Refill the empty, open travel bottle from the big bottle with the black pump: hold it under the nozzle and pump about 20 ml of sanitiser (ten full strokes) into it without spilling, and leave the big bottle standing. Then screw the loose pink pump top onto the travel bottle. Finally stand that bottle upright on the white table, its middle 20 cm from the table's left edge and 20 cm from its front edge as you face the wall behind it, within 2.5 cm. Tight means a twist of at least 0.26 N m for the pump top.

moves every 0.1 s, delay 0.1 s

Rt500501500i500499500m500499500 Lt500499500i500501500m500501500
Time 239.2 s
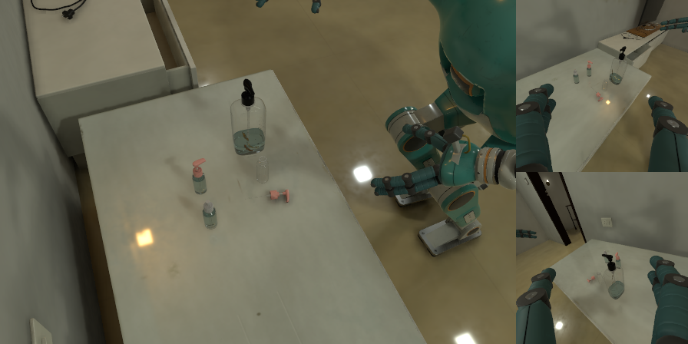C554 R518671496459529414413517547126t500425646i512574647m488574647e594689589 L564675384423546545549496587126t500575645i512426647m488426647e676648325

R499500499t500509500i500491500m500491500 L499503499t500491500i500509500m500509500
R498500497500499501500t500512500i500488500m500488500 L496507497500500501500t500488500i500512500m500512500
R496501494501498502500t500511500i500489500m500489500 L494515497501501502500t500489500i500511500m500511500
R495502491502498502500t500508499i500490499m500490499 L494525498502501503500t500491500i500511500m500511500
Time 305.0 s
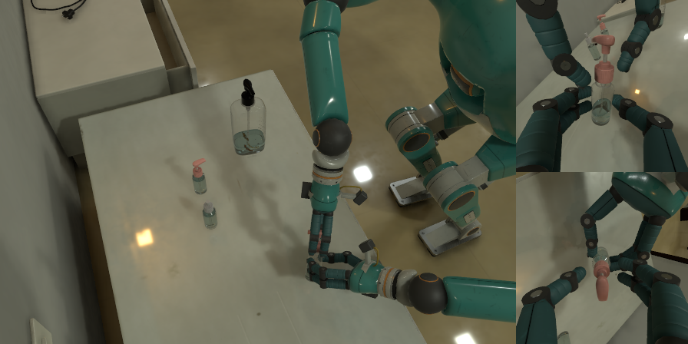C554 R533726368494587451489450414044t500469645i512530647m488529646e535645465 L533736360422543546562542567024t500521645i512480646m488480646e651691326

R500502499t500501500i500498500m500499500
R500504499t500509500i500490500m500490500
R500504500t500511500i500488500m500489500
Rt500511500i500488500m500489500
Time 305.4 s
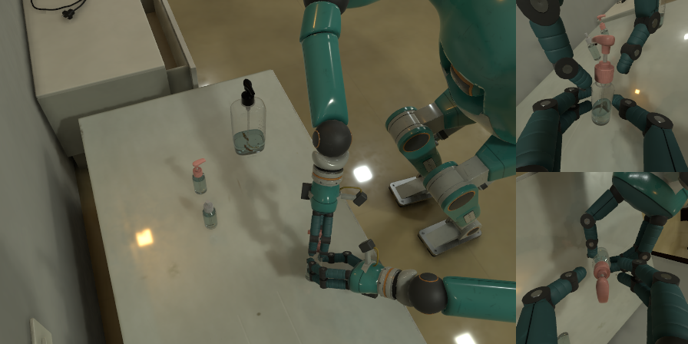C554 R533727367494587451489450414040t500471645i512528647m488528646e536646465 L533736360422543546562542567024t500521645i512480646m488480646e651691326

Rt500501500i500498500m500499500
R500500500500502499500t500508498i500493498m500494499
R500500499499513493500t500504500i500496500m500496500e502496499
R500500499498525486500
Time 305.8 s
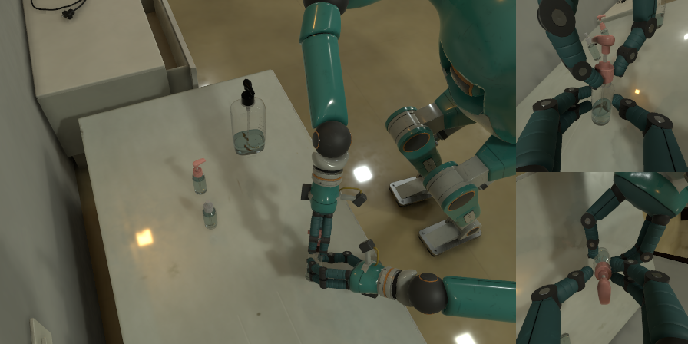C554 R533727368494587451488450414022t500479645i512518647m488519646e536646465 L533736360422543546562542567024t500521645i512480646m488480646e651691326

R500499499497537479500t500501500i500499500m500499500
R500499500496546474500t500508497i500493497m500494498e503493497
R501500499496550472500t500516492i500487494m500489495
R501500499496550472500t500519491i500486494m500487494
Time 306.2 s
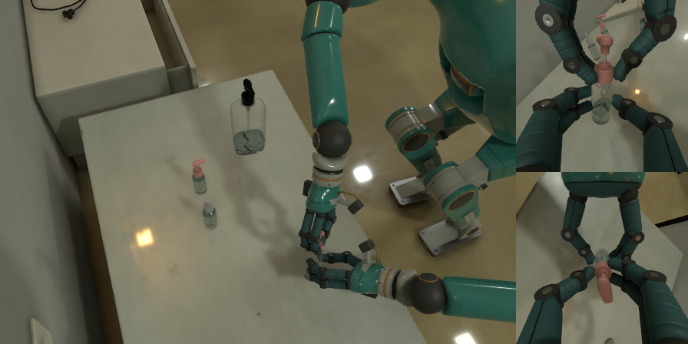C554 R533727367494587451434459437015t500483645i512515646m488515646e537644464 L533736360422543546562541567023t500521645i512480646m488481646e650691326

R500500499496550472500t500519491i500485494m500487495
R500499499496550471500t500513495i500489496m500492498e505492495
R500499499496550471500m500493498
R500499499496550472500
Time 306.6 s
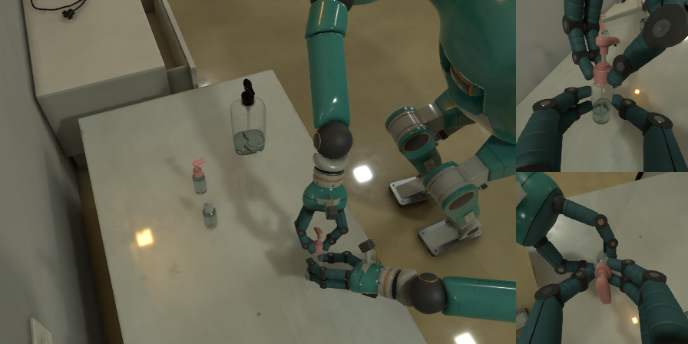C554 R533728367494587451400495504012t500484644i512514646m488513645e539641462 L533736360422543546562541567023t500521645i512479647m488481646e650691325

R499499499496550472500
R499499499496550471500
R499499499496550471500e508491493
R499499499496550472500
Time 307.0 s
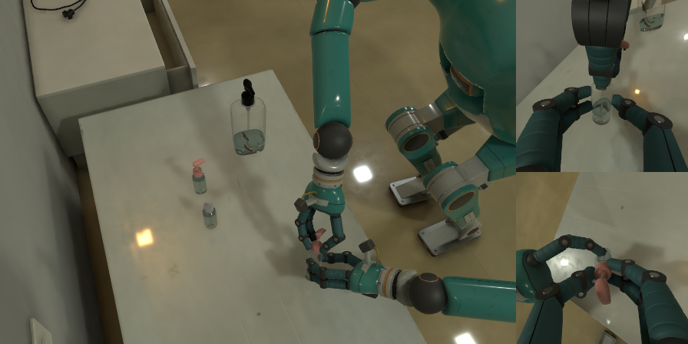C554 R533727367494587451436535569013t500484645i512514646m488513645e541638460 L533736360422543546562541567023t500520645i512479647m488481646e650691325

R499499499496550472500t500515494i500488496m500491497
R499500500496550471500t500517492i500486495m500489496
R499499500496550471500t500519491i500485494m500487495
R499500500496550472500i500484494
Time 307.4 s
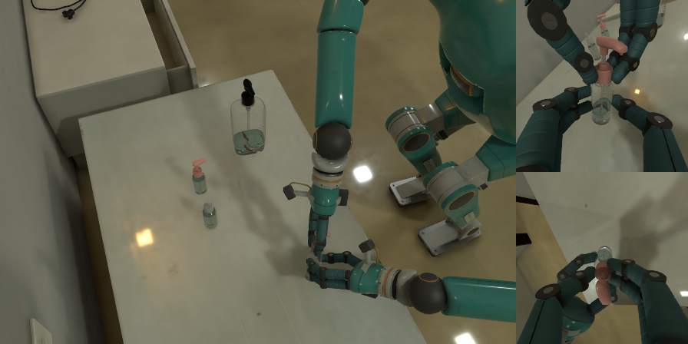C554 R533727366494587451517550585012t500485644i512515646m488514646e545634457 L533736360422543546562541567023t500520645i512479647m488481646e650691325

R499500500496550472500
R500500501496550471500 Lt500481492i500518493m500515495
R500500501496550471500
R500500501496550472500
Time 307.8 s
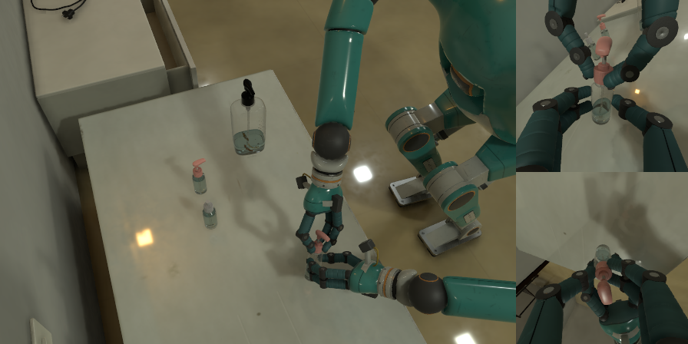C554 R532727367494587451586530541012t500485644i512515646m488513646e549631454 L533736360422543546562542567023t500520645i512479647m488481646e650691325

R500500500496549472500
R500500500496549471500t500515493i500486495m500489496
R501500501496549471500t500513494i500487495m500491496
R501500501496550472500t500511496i500488496m500492497
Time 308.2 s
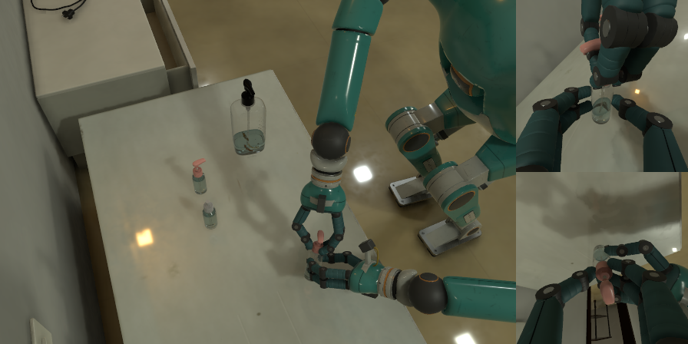C554 R532728367494587450594489469012t500485644i512515646m488514646e553629451 L533736360422543546562542567023t500520645i512479647m488481646e651691325

R502500500497550472500
R501500500497548472500t500512495e507498496
R501500500496541476500t500514494i500487495m500490496e501499500
R501500500497532481500t500509497i500491497m500494498e499499502
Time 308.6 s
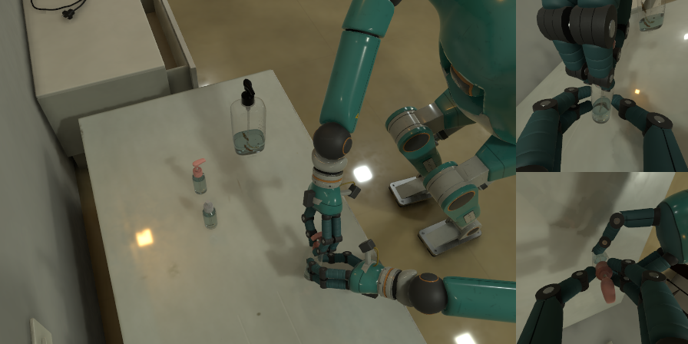C554 R532728367493587451529455416012t500485644i512515647m488514646e557628448 L533736360422543546562541567023t500520645i512479647m488481646e651691325

R501499500498520488500t500503499i500497499m500498499
R500500500499511494500t500499500i500501500m500501500
Rt500498500i500502500m500502500
Rt500497500i500503500m500503500
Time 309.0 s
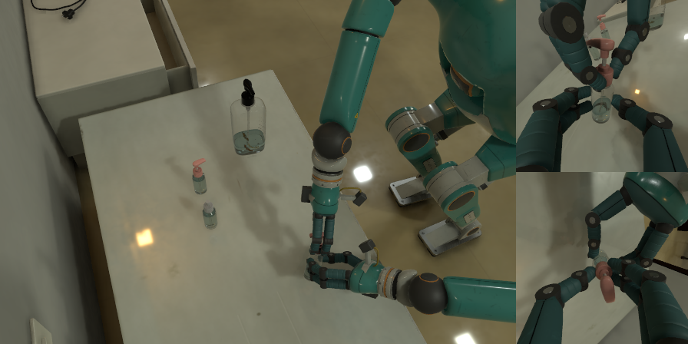C554 R533728367494587451498450413014t500484645i512516647m488515646e558627448 L533736360422543546562541567023t500520645i512479647m488481646e651691325

R500500500t500496500i500504500m500504500
R500500500500498501500t500487500i500512499m500513500
R500500500501488506500t500487500m500513500
R500500500502477513500t500491500
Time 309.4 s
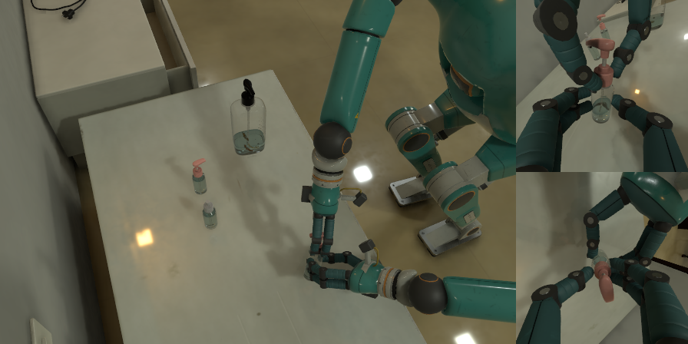C554 R533728367493587450499450413025t500478645i512521647m488519646e558627448 L533736360422543546562541567023t500520645i512479647m488481646e651691325

R499500500503466520500i500504500
R499501500503458524500e488505507
R499500500503454526500
R499499500503454526500
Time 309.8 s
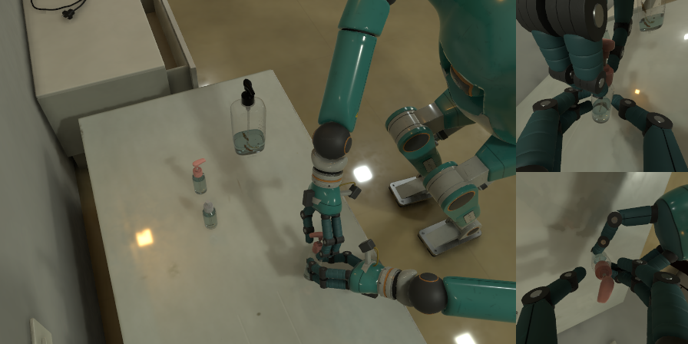C554 R533728367494587451552460424043t500469645i512529646m488530646e554629450 L533736360422543546562542567023t500520645i512479647m488481646e651691325

R500500500504454527500
R499500500504454527500e488507508
R500500500504454526500i500501500e482511512
R499500500504454526500e480515514 Le500500501
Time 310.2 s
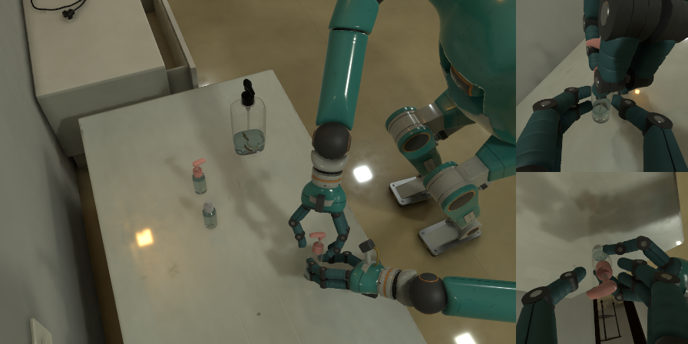C554 R532728367494587451597495478043t500469645i512529646m488530646e550631453 L533736360422543546562542567023t500520645i512479647m488481646e651691325

R499498499503454527500
R500501499503454526500
R500500499503454526500
R500499500503454527500
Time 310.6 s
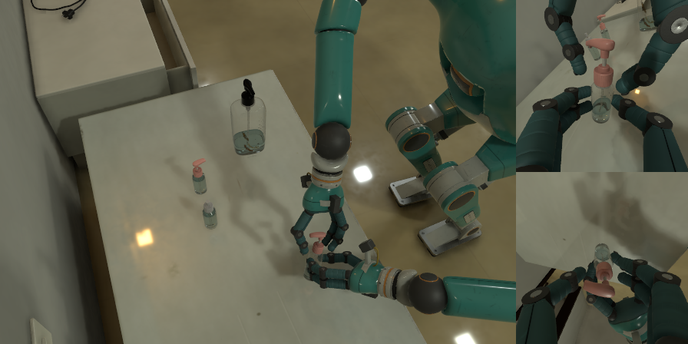C554 R532727366494587451578535552044t500469645i512530646m488530646e542637459 L533736360422543546562542567023t500520645i512479647m488481646e651691326

R501500500504454527500
R501500500504454526500
R501500500504454526500
R501500500503454526500
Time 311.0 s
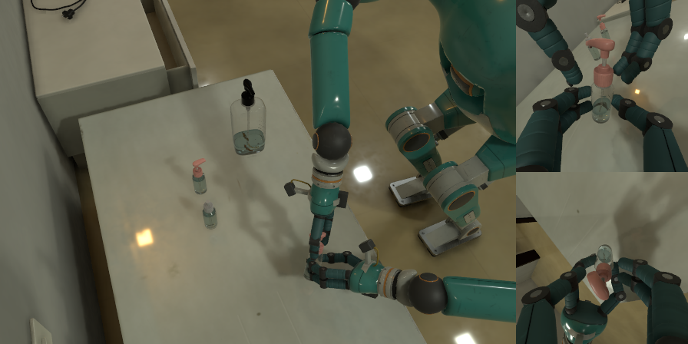C554 R533727366493587451519550585044t500469645i512530646m488530646e540640461 L533736360422543546562542567023t500520645i512479647m488481646e651691326

R501501500503453526500
R501501501504454526500
R501500501503462522500
R501499500502470517500
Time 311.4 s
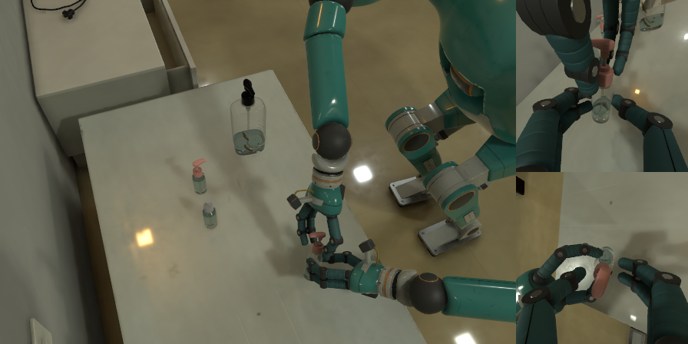C554 R533727366494587451436534569044t500469645i512530646m488530646e537644463 L533736360422543546562542567023t500520645i512479647m488481646e651691326

R500500500501483509500
hold
R500500500500500501500
hold
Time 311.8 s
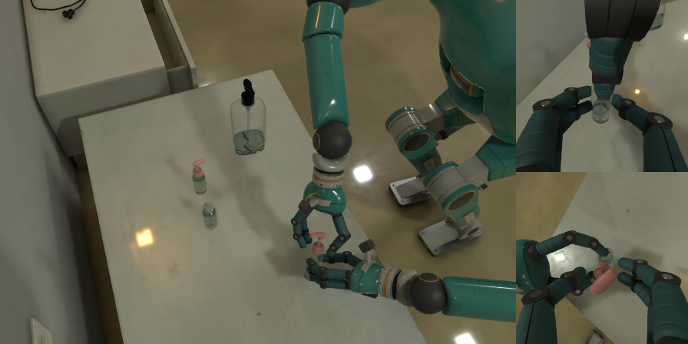C554 R533727366494587450420525554044t500469645i512530646m488530646e537645463 L533736360422543546562542567023t500520645i512479647m488481646e651691326

R500500500500500500500 Li500519492m500514495
hold
hold
hold
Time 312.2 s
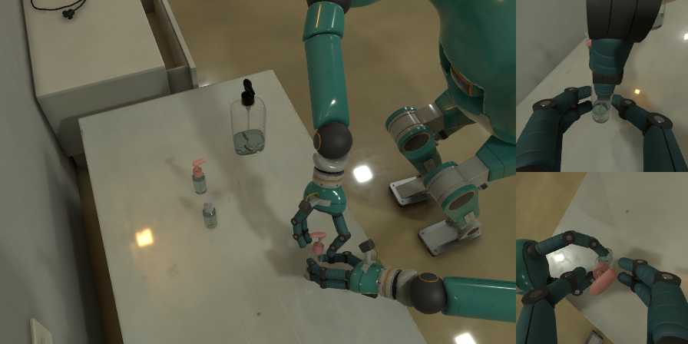C554 R533727366494587450420525554044t500469645i512530646m488530646e537644463 L533736360422543546562542567023t500520645i512480646m488481646e651691326

hold
hold
hold
hold
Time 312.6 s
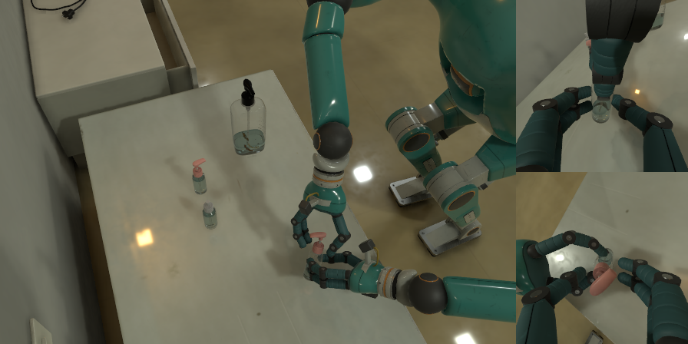C554 R533727366494587450420525554044t500469645i512530646m488530646e537645463 L533736360422543546562542567023t500520645i512480646m488481646e651691326

hold
hold
hold
hold
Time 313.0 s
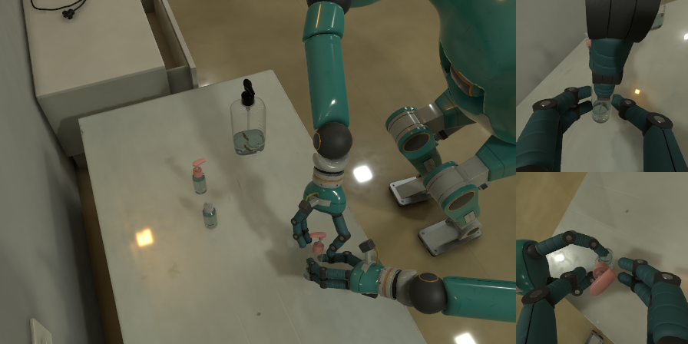C554 R533727366493587450420525554044t500469645i512530646m488530646e537644463 L533736360422543546562542567023t500520645i512480646m488481646e651691326

hold
hold
hold
hold
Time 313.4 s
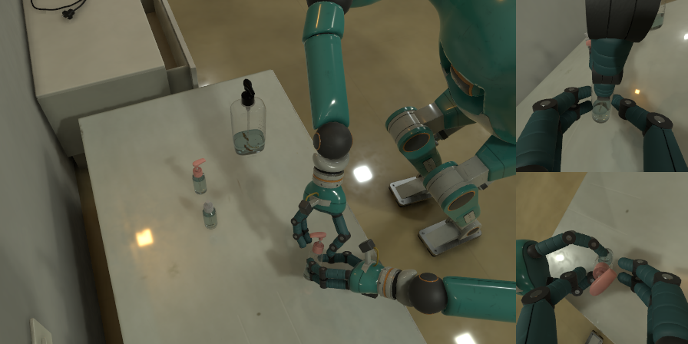C554 R533727366493587450420525554044t500469645i512530646m488530646e537644463 L533736360422543546562542567023t500520645i512480646m488481646e651691326

hold
hold
hold
hold
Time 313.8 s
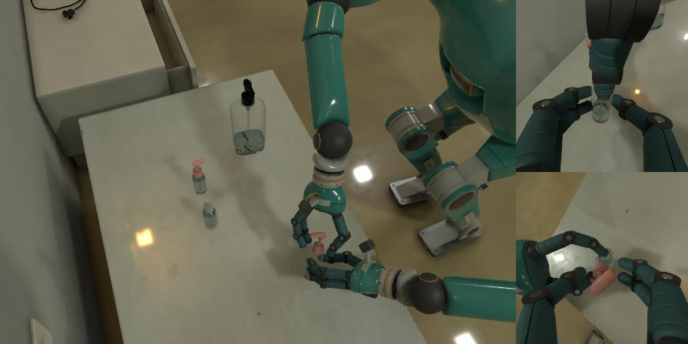C554 R533727366493587450420525554044t500469645i512530646m488530646e537644463 L533736360422543546562542567023t500520645i512480646m488481646e651691326

hold
hold
hold
hold
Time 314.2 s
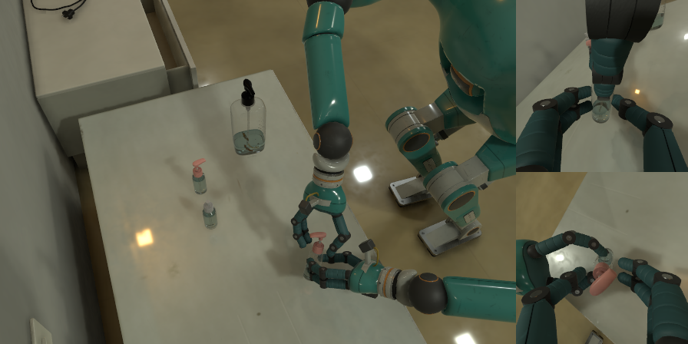C554 R533727366494587450420525554044t500469645i512530646m488530646e537644463 L533736360422543546562542567023t500520645i512480646m488481646e651691326

hold
hold
hold
hold
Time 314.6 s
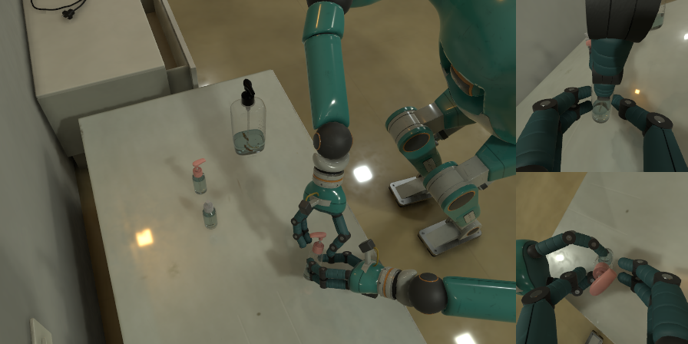C554 R533727366494587450420525554044t500469645i512530646m488530646e537644463 L533736360422543546562542567023t500520645i512480646m488481646e651691326

hold
hold
hold
hold
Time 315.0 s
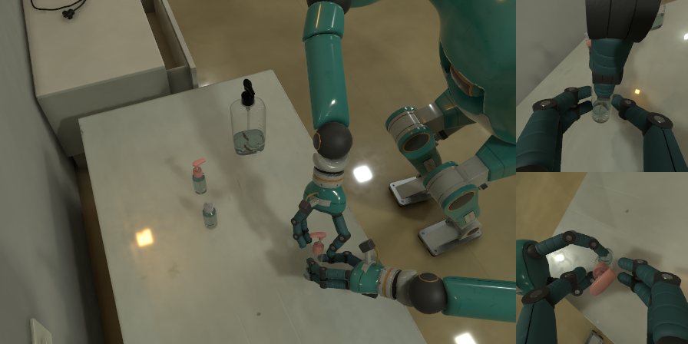C554 R533727366494587450420525554044t500469645i512530646m488530646e537644463 L533736360422543546562542567023t500520645i512480646m488481646e651691326

hold
hold
hold
hold
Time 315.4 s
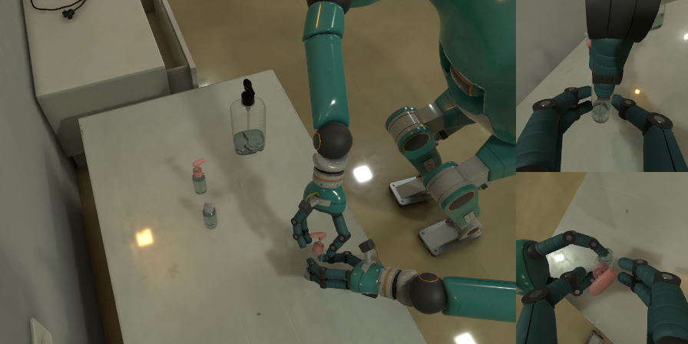C554 R533727366494587450420525554044t500469645i512530646m488530646e537644463 L533736360422543546562542567023t500520645i512480646m488481646e651691326

hold
hold
hold
hold
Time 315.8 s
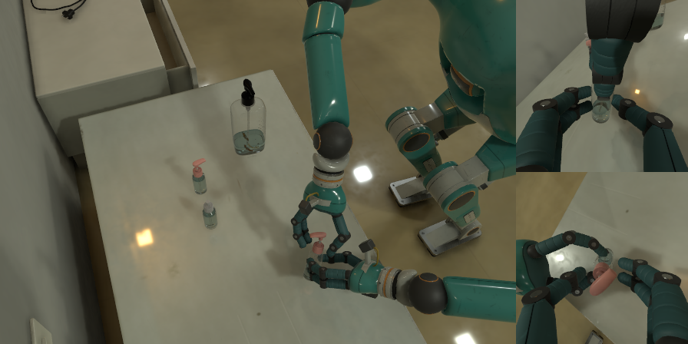C554 R533727366494587450420525554044t500469645i512530646m488530646e537644463 L533736360422543546562542567023t500520645i512480646m488481646e651691326

hold
hold
hold
hold
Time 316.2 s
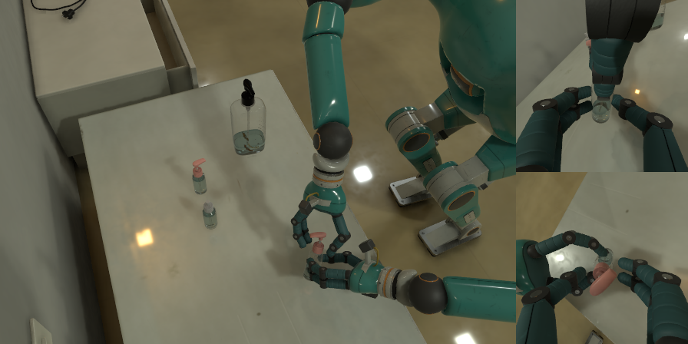C554 R533727366494587450420525554044t500469645i512530646m488530646e537644463 L533736360422543546562542567023t500520645i512480646m488481646e651691326

hold
hold
hold
hold
